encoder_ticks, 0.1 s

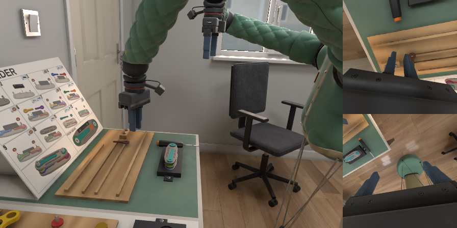R joints 105 22 -79 118 -71 97 -81, 537 84 1114, 0 0 -100, 0 -100 0, 110. L joints -48 138 31 112 111 -56 39, 721 310 882, -1 0 -100, 14 99 0, 20. Torso joints 565. Base. Camera 360 993 1190, 31 -89 -32, -94 -34 4
3240,2298,1145,3394,1244,3156,1125,110,1499,3614,2405,3320,3314,1410,2495,20,565,0,0,2048

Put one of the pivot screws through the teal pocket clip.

3240,2299,1145,3394,1245,3157,1125,110,1458,3635,2438,3257,3329,1400,2693,20,564,0,0,2048
